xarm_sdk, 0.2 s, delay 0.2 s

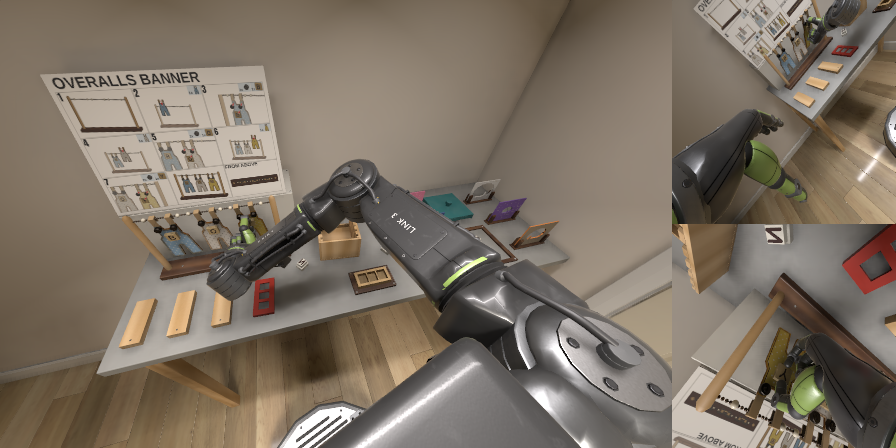R 604 -51 140, 93 -26 27, 26 -6 -96, 12, tips 18 28 107, 17 65 108, 6 45 62, -10 42 56, -22 41 51. L 328 483 239, 0 -1 -100, -81 58 -1, 96, tips 15 12 123, 21 -106 124, 4 -106 125, -13 -107 122, -28 -104 102. Base. Head -30 44. Camera 93 -37 564, 62 -36 -69, -49 -87 0
right.set_servo_cartesian([603.8, -51.1, 140.2, -74.3, 0.8, -105.5])
right.set_gripper_position(102)
right.move_thumb(17.7, 28.3, 106.7)
right.move_index(17.5, 64.9, 107.7)
right.move_middle(6.5, 44.7, 62.5)
right.move_ring(-9.8, 42.5, 56.4)
right.move_little(-21.8, 41.3, 51.4)
left.set_servo_cartesian([328.0, 483.4, 239.0, -179.4, -0.3, -125.7])
left.set_gripper_position(850)
left.move_thumb(15.0, 12.0, 123.1)
left.move_index(21.1, -105.7, 124.2)
left.move_middle(4.0, -106.2, 125.3)
left.move_ring(-12.5, -106.9, 121.5)
left.move_little(-28.1, -104.4, 102.2)
base.move(0.0, 0.0, 0.0)
head.move(-29.6, 44.0)

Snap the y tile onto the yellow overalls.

right.set_servo_cartesian([613.4, -53.3, 141.8, -67.7, 0.5, -105.3])
right.set_gripper_position(0)
right.move_thumb(18.5, 38.2, 102.1)
right.move_index(19.6, 55.4, 103.6)
right.move_middle(6.5, 44.8, 62.5)
right.move_ring(-9.9, 42.7, 56.1)
right.move_little(-21.5, 41.4, 51.4)
left.set_servo_cartesian([328.2, 483.1, 238.9, -179.5, -0.3, -125.7])
base.move(0.1, 0.0, 0.0)
